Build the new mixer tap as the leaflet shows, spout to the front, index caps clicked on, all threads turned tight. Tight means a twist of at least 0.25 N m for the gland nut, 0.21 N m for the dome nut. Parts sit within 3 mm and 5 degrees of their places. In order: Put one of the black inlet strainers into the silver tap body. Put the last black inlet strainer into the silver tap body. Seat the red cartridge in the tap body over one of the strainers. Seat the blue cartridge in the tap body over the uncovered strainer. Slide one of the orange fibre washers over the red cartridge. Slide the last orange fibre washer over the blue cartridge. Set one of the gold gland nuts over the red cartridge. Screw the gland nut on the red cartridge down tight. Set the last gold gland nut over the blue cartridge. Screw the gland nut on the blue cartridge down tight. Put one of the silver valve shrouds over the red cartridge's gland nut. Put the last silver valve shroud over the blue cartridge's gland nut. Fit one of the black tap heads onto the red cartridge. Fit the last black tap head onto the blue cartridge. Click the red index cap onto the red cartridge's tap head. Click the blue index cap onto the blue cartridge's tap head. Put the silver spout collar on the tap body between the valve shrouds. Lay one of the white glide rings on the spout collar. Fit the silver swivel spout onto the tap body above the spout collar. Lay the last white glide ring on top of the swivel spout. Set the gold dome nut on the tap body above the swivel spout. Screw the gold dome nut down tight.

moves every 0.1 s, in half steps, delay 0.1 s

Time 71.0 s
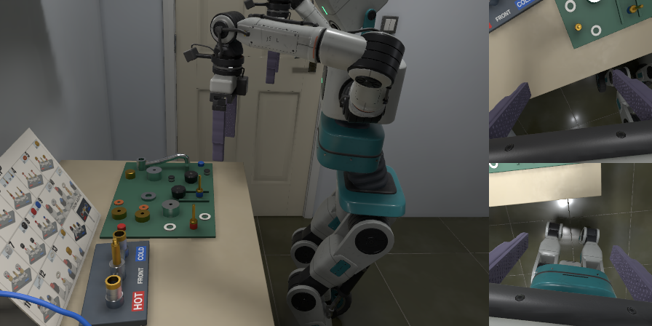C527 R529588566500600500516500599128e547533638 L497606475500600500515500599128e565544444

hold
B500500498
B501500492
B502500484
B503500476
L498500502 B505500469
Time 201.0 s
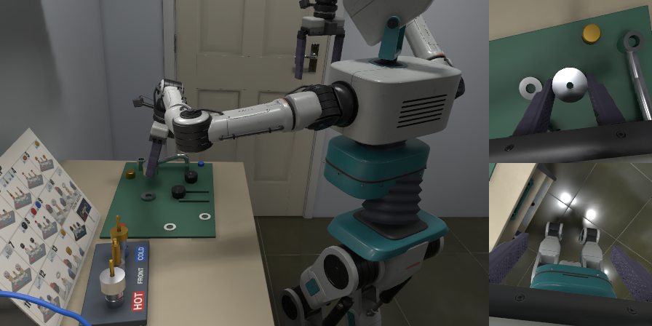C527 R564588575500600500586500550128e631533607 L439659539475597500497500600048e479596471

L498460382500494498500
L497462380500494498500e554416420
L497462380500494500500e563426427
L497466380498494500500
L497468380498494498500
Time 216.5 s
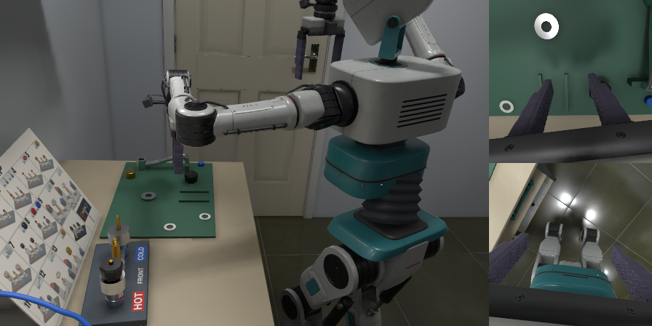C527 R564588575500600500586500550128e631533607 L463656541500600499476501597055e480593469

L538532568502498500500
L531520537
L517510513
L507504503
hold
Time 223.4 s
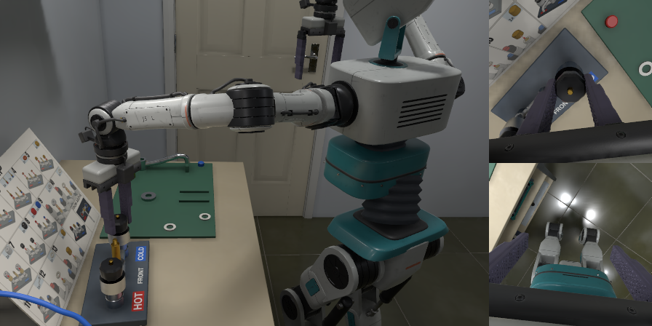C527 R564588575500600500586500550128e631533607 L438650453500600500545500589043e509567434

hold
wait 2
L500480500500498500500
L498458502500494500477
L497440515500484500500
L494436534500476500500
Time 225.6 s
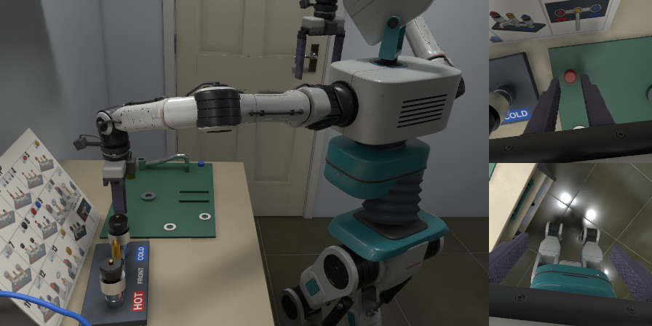C527 R564588575500600500586500550128e631533607 L431663482499600500488500599032e494573446

L500528498
L498532500
L498528500
L500520498500500500468
L500510500
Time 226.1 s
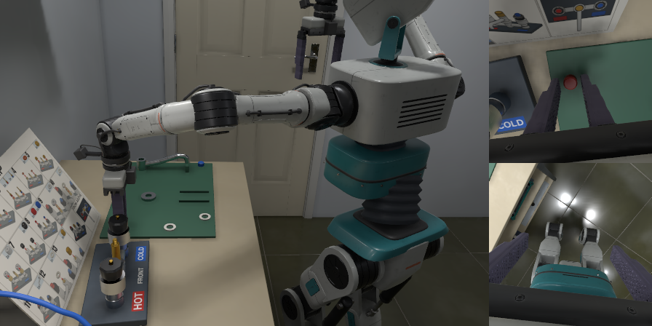C527 R564588575500600500586500550128e631533607 L431670482500600500488500599032e492575448

hold
hold
hold
hold
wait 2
L500480500
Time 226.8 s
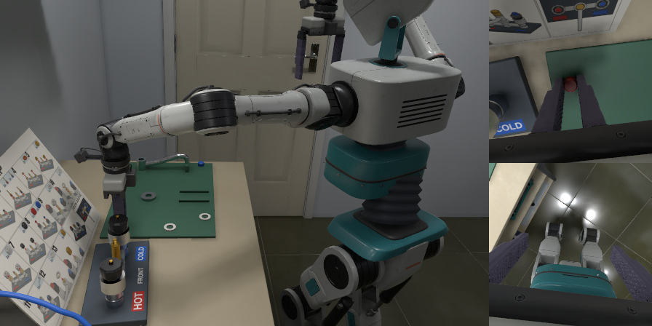C527 R564588575500600500586500550128e631533607 L431672482500600500488500599021e492575448

L502456498500502500500
L502426491500508500500
L504404479500512500500
L509398453500516498500e537474469
L514406426500520498500
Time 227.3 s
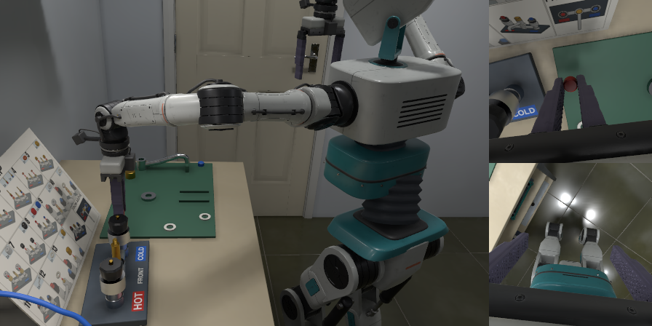C527 R564588575500600500586500550128e631533607 L432656479499600500493500600021e496571444

L520424402500520498500
L524442390500520500500
L524460381500520500500
L523472377500520498500
L525486375500520498500
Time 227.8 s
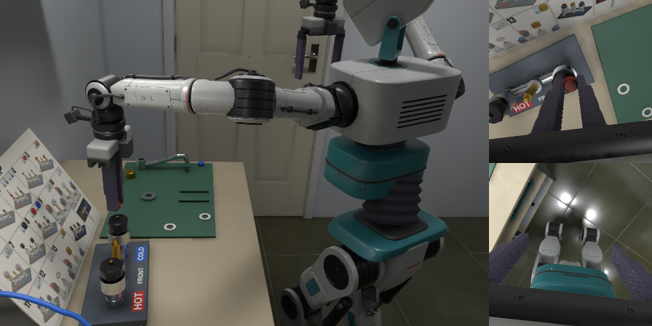C527 R564588575500600500586500550128e631533607 L437637453499600500513500599021e510563434

L525496377498520500500
L522504384498520500500
L521512396498518500500
L514518426498512500500
L508520458498508500500
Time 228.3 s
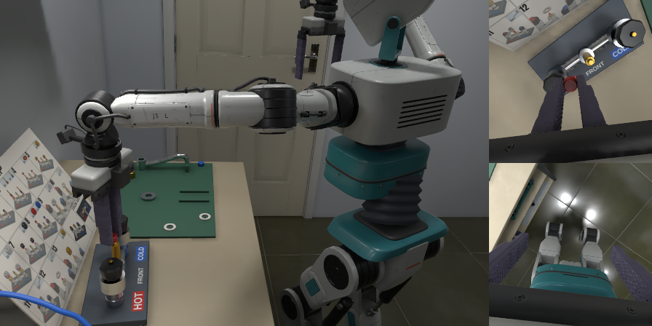C527 R564588575500600500586500550128e631533607 L445637418500600501531499595021e519566428

L503512483
L499504496
L500500500
hold
L500500500
L498504500
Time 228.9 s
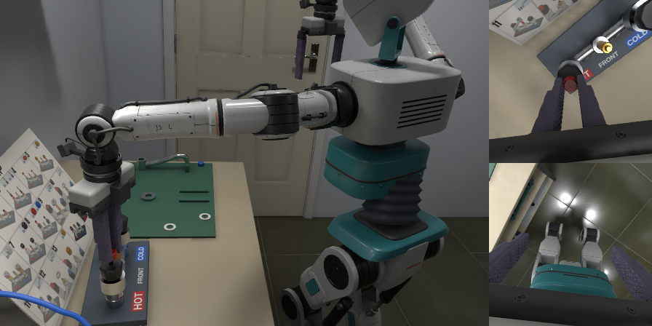C527 R564588575500600500586500550128e631533607 L445639414499600500534500594021e520567428

L496510501
L498510500
L500506498
L500508498
L500512500
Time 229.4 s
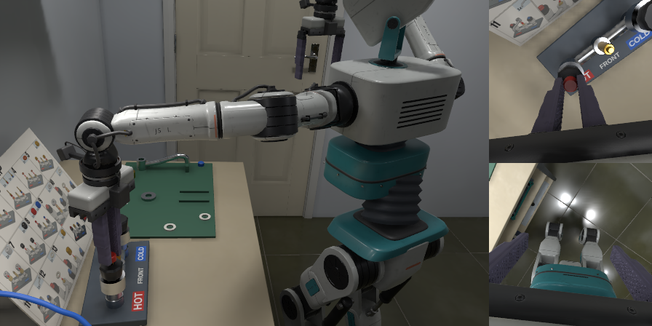C527 R564588575500600500586500550128e631533607 L445641414499600500534500594021e519568428

L500510502
hold
hold
hold
L500508500
L500516500
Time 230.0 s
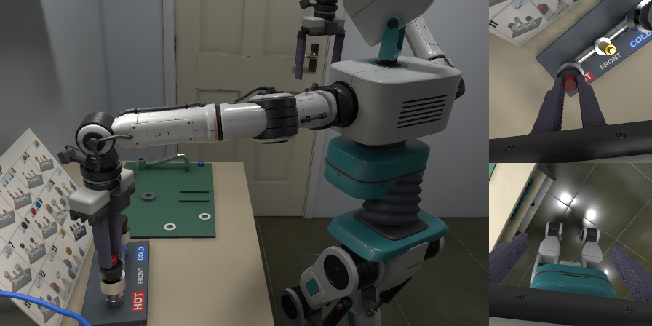C527 R564588575500600500586500550128e631533607 L445643414500600500534500594021e519569427

L500520500
L500526500
L498526500
L498522500
L498510500
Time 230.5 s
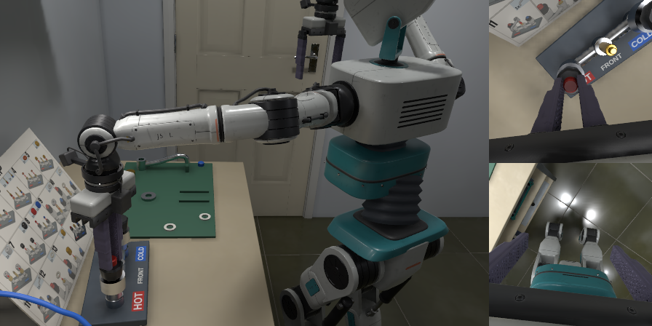C527 R565588575500600500586500550128e631533607 L445644414499600500534500594021e519570427

L498502500
L498494500
L498488500
L498488500500500500500
hold
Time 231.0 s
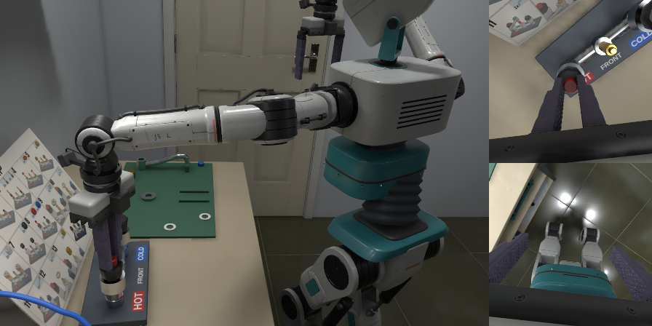C527 R564588575500600500586500550128e631533607 L445644414500600500534500594021e519569427

hold
L502498502500500500500
hold
hold
hold
L500500500500500500500
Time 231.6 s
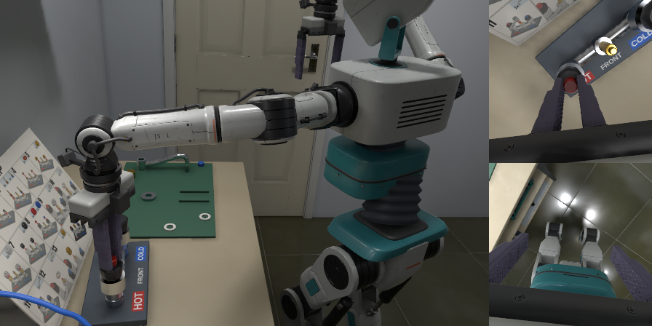C527 R564588575500600500586500550128e631533607 L445644414500600500534500594021e519569427

hold
hold
hold
L500500500500500500510
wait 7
L502478510
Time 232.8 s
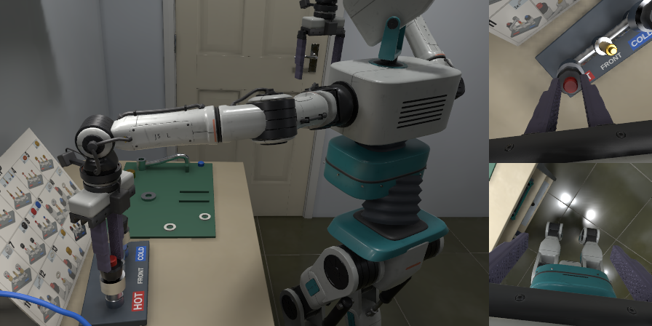C527 R564588575500600500586500550128e631533607 L445644414500600500534500594031e519569427

L503460526500502500500
L511460557
L515472589500504500500
L521484610500506500500
L524492624502506500500
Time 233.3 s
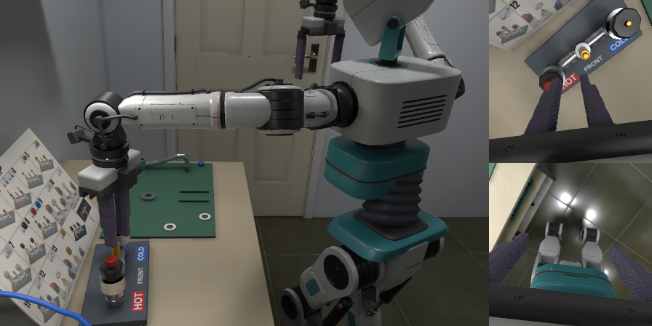C527 R564588575500600500586500550128e631533607 L447636426500600499536501593031e522564427

L525498628502504500500
L523502628502504500500
L523506628502506500500
L525508630502506500500
L525508628502506498500
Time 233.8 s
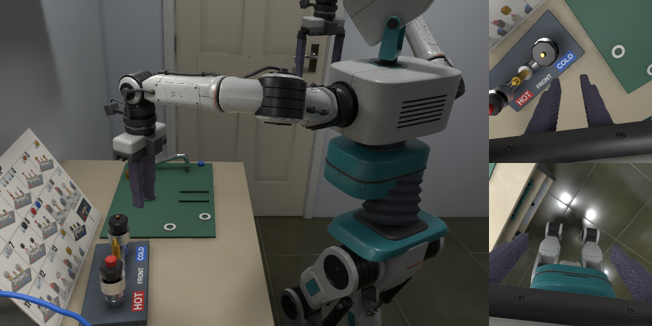C527 R564588575500600500586500550128e631533607 L453636461499600499540501591031e521560429

L523510628502506498500
L523514628502504500500
L522516626502504500500
L524516626502506500500
L524516626502506500500
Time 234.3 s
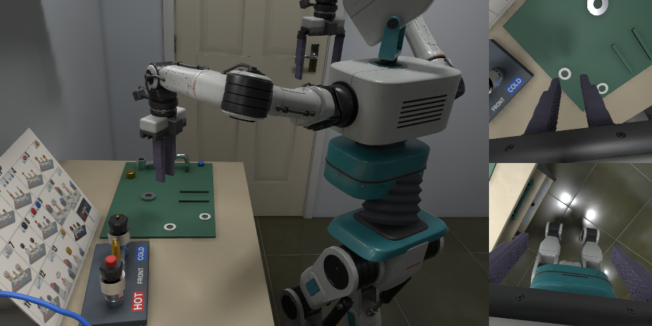C527 R564588575500600500586500550128e631533607 L460639497500600499545501589031e505563438

L524518626502506500500
L522520626502506500500
L522522626
L522526626502504500500
L522528626502506502500e460598620
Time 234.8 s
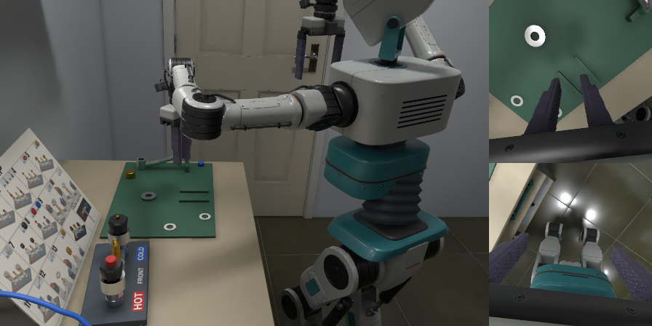C527 R564588575500600500586500550128e631533607 L466644531500600499549500587031e484585459

L524530626502506502500e475576625
L524532626500506502500
L525540619500506500500
L523546610502506500500
L518548592502506502500
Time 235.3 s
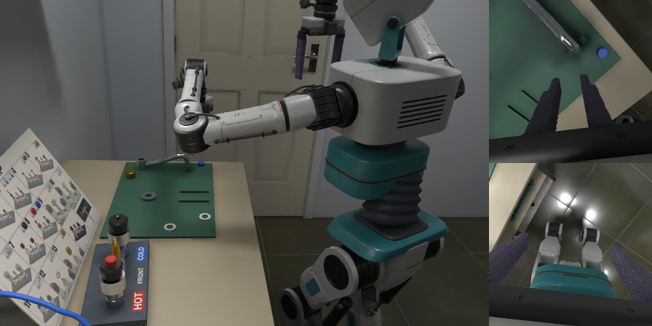C527 R564588575500600500586500550128e631533607 L473654569501600499554501584031e478608500

L512546561
L506538531
L502522510502502500500
hold
hold
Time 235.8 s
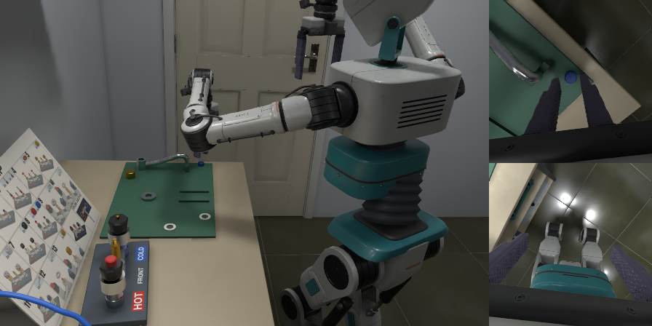C527 R564588575500600500586500550128e631533607 L475663580500600500556500583031e480612508

L500500500
L500502500500500498500
L500510500494496491500
L500518500489492484500
L502528500489492484500
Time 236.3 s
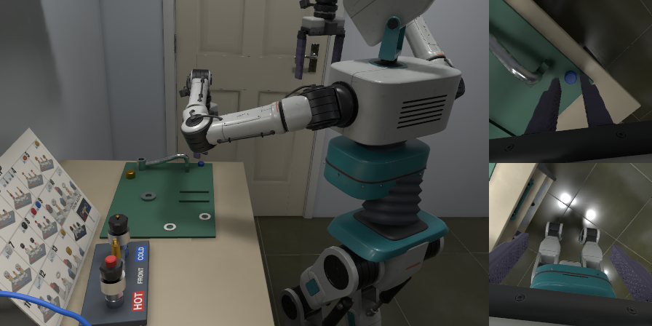C527 R564588575500600500586500550128e631533607 L475664580503600498555500583031e481612509

L502532498491494487500
L502528498
L500522500500500500469
L500512500
hold
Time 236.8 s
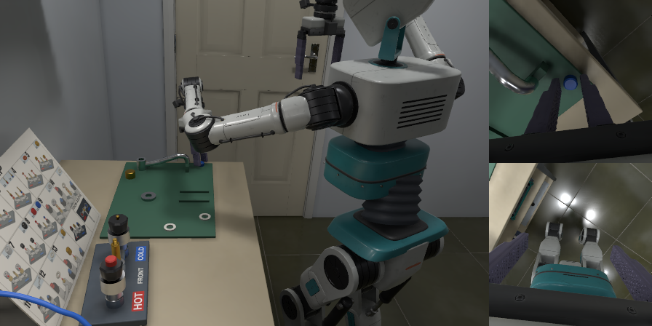C527 R564588575500600500586500550128e631533607 L475671580513599492551500586031e482614513

hold
hold
hold
L500480500
L500458498e492478500
L495438483500498500500e481456483
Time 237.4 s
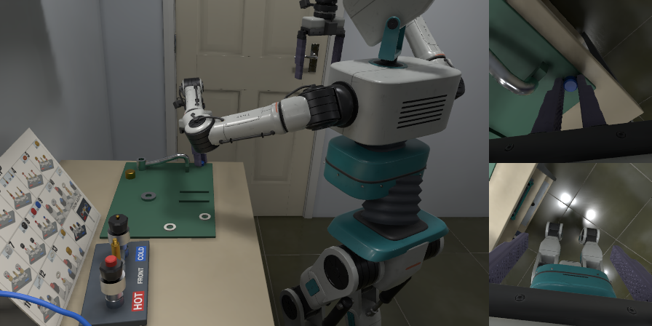C527 R564588575500600500586500550128e631533607 L475670580512599492552500586021e482614512

L489426461500496498500e474442462
L479430431500496498500e477454435
L471440402500496498500e483470412
L466452386500494498500
L465458382498494498500
